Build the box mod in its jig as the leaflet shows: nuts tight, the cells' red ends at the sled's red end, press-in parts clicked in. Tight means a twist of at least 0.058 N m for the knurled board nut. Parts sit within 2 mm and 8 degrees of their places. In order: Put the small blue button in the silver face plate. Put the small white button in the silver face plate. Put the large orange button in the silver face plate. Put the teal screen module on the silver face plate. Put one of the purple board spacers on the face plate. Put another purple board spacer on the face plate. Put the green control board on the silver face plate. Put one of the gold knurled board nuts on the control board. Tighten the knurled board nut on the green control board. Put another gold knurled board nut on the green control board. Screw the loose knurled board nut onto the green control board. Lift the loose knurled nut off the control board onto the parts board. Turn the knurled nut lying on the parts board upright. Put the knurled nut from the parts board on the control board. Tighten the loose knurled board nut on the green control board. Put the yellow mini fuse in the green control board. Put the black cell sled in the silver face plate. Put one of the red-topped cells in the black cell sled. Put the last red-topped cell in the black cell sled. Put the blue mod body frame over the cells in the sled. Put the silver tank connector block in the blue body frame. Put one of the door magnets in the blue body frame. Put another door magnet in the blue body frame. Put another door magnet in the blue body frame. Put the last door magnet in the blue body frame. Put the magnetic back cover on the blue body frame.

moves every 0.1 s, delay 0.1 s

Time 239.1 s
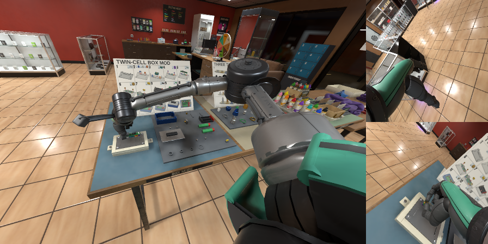C536 R444588341496600504443495582000t517535606i519555608m507544573r490541565l478540559e543520332 L366524246500600499595500470096t515512623i521394624m504394625r487393622l472396602e391525169 E460530

Rt502498500i499503500
Rt502497500i499505500
Rt500498500i500504500
Rt496499500i504502500
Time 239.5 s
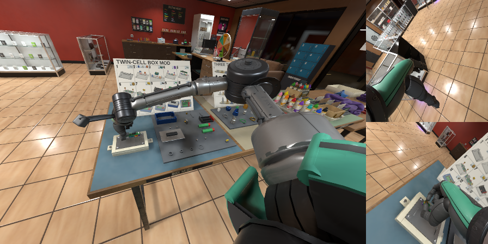C536 R444588341496600504443495582004t520532606i518559608m507544573r490541565l478540559e543520332 L366524246500600499595500470096t515512623i521394624m504394625r487393622l472396602e391525169 E460530

Rt492501500i507499500
Rt490502500i508497500
Rt494502500i505496499
Rt499504500i501495499
